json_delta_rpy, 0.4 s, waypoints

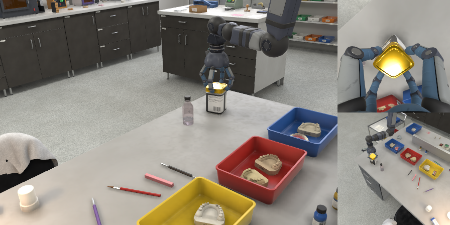R -49 -316 115, -1 0 -100, -24 97 0, 75, tips 0 -45 146, 45 0 146, 0 45 146, -45 0 146. Camera 1025 466 600, -64 -64 -41, -69 72 -5

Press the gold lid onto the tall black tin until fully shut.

{"arm": {"position": {"x": 0.0, "y": 0.0, "z": 2.0}, "rotation": {"roll": -0.1, "pitch": 0.1, "yaw": 0.0}, "grip": 0.40, "thumb": {"thumb_x": 0.0, "thumb_y": 26.3, "thumb_z": -8.0}, "index": {"index_x": -40.9, "index_y": -0.2, "index_z": -16.8}, "middle": {"middle_x": -0.2, "middle_y": -42.0, "middle_z": -16.7}, "ring": {"ring_x": 41.2, "ring_y": 0.6, "ring_z": -15.1}}}
